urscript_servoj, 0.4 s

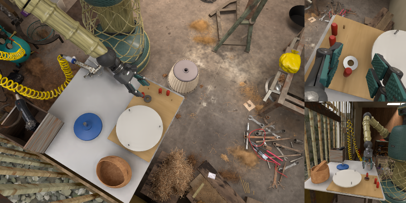R joints 124 2 40 103 25 6 105, 762 233 115, 33 61 -72, 88 -47 1, 54. Torso joints 554. Base. Camera 1184 279 1054, -35 1 -94, 2 100 0
servoj([2.1644, 0.0372, 0.7017, 1.8003, 0.4436, 0.1003, 1.8299])
rq_move(131)
set_torso([0.554])
set_base([0.000, 0.000, 0.0000])

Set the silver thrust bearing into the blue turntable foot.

servoj([2.1042, 0.0114, 0.7031, 1.7484, 0.4424, 0.1041, 1.8185])
